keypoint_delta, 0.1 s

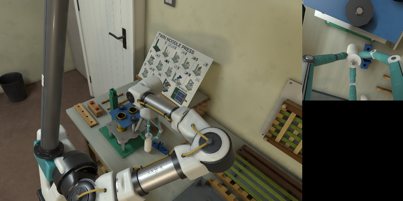R 18 802 694, 0 100 1, 86 0 51, 28, tips 0 -19 199, 19 11 199, -18 11 199. Base. Camera 929, 3 64 77, 100 -4 0

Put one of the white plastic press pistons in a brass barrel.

R501432501511500507487500492t500518494i475485490m525486490 B500500500
